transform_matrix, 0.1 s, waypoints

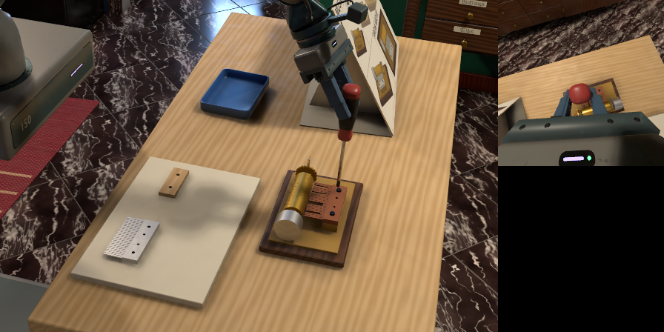R 703 41 219, 50 -10 -86, -19 -98 1, 33. Base. Camera 825 -1094 898, -20 79 -58, 96 27 4
matrix: 0.843 -0.187 0.504 0.703 -0.157 -0.982 -0.101 0.041 0.514 0.006 -0.858 0.219; gripper: 0.033
base: 0.000 0.000 0.000

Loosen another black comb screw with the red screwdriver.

matrix: 0.843 -0.187 0.504 0.705 -0.158 -0.982 -0.101 0.042 0.514 0.006 -0.858 0.215; gripper: 0.000
